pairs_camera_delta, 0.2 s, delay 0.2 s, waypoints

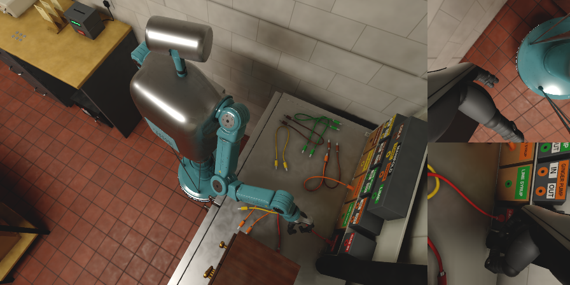R 344 367 1031, 0 87 49, 99 -8 14, 12, tips 18 28 106, 17 66 107, 6 43 75. L -207 -117 1822, -42 82 39, -32 27 -91, 96, tips 15 12 123, 21 -106 124, 4 -106 125. Base. Camera 2282, -5 -39 -92

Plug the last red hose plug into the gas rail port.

R: position x=-32 y=+40 z=+8 rotation rx=-0.4 ry=+6.2 rz=+6.7 grip=+1 thumb thumb_x=+0 thumb_y=+0 thumb_z=+1 index index_x=+0 index_y=+0 index_z=+0 middle middle_x=+0 middle_y=+0 middle_z=+0 | L: position x=+0 y=+0 z=+0 middle middle_x=+0 middle_y=+0 middle_z=+0 | base forward=-1 left=+0 turn_left=+0.0
